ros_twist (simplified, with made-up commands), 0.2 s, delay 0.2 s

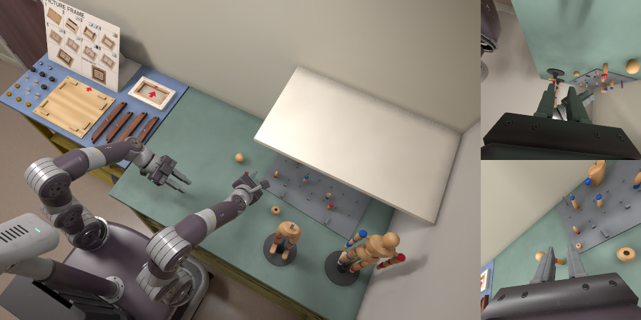R 513 -257 140, 79 2 -61, -26 -89 -36, 25. L 351 -56 169, 5 -81 -58, 100 7 0, 25. Base. Camera 56 -439 1284, 39 21 -90, 49 -87 0

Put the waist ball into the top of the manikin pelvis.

right_twist: {linear: {x: -0.049, y: -0.065, z: -0.082}, angular: {x: -0.21, y: 0.32, z: -0.57}}
right_gripper: {position: 0.054}
left_twist: {linear: {x: 0.000, y: 0.000, z: 0.000}, angular: {x: 0.00, y: 0.00, z: 0.00}}
left_gripper: {position: 0.025}
cmd_vel: {linear: {x: 0.000, y: 0.000}, angular: {z: 0.00}}
